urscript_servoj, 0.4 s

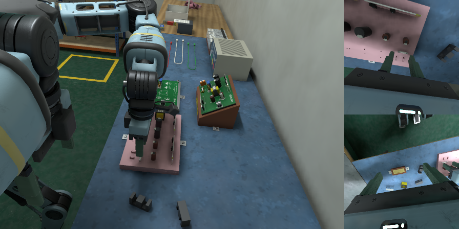R joints 125 48 -70 138 -67 103 -86, 317 -181 221, 0 0 -100, 0 100 0, 110. L joints 124 24 -107 112 -90 74 85, 429 70 43, 0 0 -100, -2 -100 0, 40. Torso joints 396. Base. Camera 499 -446 545, 2 81 -59, 99 5 9
servoj([2.1775, 0.8292, -1.2167, 2.4013, -1.1770, 1.8016, -1.5080]) # right
rq_move(0) # right
servoj([2.1690, 0.4234, -1.8723, 1.9481, -1.5652, 1.2999, 1.4892]) # left
rq_move(162) # left
set_torso([0.396])
set_base([0.000, 0.000, 0.0000])

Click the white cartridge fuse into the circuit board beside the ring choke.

servoj([2.1421, 0.4077, -1.8842, 1.9344, -1.5936, 1.2816, 1.4978]) # left
